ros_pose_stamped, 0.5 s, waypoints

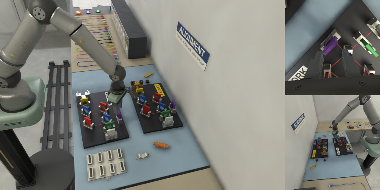R 519 -141 111, -1 0 -100, -61 -79 0, 35. Base. Camera 400 -857 869, 24 70 -67, 96 -27 7
pose: {position: {x: 0.5186, y: -0.1405, z: 0.1114}, orientation: {x: 0.946, y: -0.325, z: -0.004, w: 0.000}}
gripper: {position: 0.0347}
base: {forward: 0.0000, left: 0.0000, turn_left: 0.000}

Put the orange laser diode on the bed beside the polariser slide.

pose: {position: {x: 0.6449, y: -0.2948, z: 0.0961}, orientation: {x: 0.966, y: -0.260, z: -0.004, w: 0.000}}
base: {forward: 0.0000, left: 0.0001, turn_left: 0.000}
